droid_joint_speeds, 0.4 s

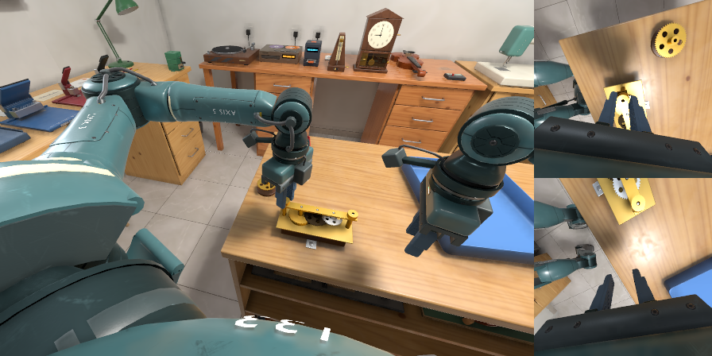R joints 104 19 -99 100 102 -84 160, 417 -21 126, -1 0 -100, 99 16 -1, 34. L joints 92 58 -92 120 -89 90 150, 387 225 90, -1 0 -100, 100 -4 -1, 22. Torso joints 319. Base. Head 38 42. Camera 95 51 454, 59 46 -67, 61 -79 0

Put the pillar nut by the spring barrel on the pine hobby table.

[-0.01, 0.00, -0.01, 0.00, -0.01, 0.01, 0.00, 0.69, -0.02, -0.01, 0.02, -0.01, 0.00, 0.02, -2.07, 0.68, 0.004, 0.000, 0.000, 0.000, 0.00, 0.00]
